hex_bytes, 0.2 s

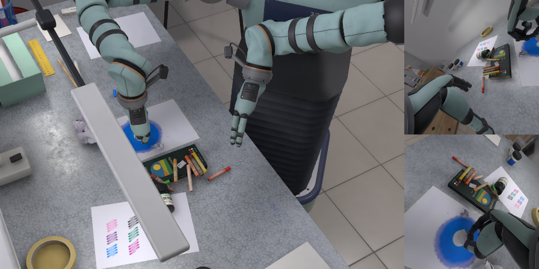R -107 929 784, -12 87 48, 21 50 -84, 0, tips 15 36 91, 16 45 91, 5 38 53. L 125 877 761, 0 100 0, 28 0 96, 81, tips 13 10 103, 18 -89 104, 3 -89 105. Camera 963, 3 77 64, 100 -4 0

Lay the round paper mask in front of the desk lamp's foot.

70383576980F7FA823FFF800800800800800800800800800800800800800800800000800800800800800800800800800
